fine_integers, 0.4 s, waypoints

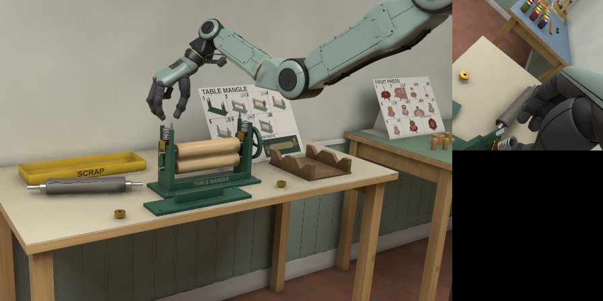R 703 -376 245, 9 -10 -99, 84 54 2, 27, tips 20 34 148, 31 80 150, 8 80 150, -13 48 79. Base. Camera 368 1101 558, 11 -96 -27, -99 -12 5
70323,-37611,24501,14517,26454,-716,2722,1972,3370,14828,3084,7993,15002,846,8012,14975,-1338,4837,7948,0,0,0

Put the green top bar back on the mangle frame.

67462,-36116,26315,19543,23424,-476,2748,1966,3276,14847,3100,8040,15014,843,7928,15030,-1328,4834,7987,5,0,5
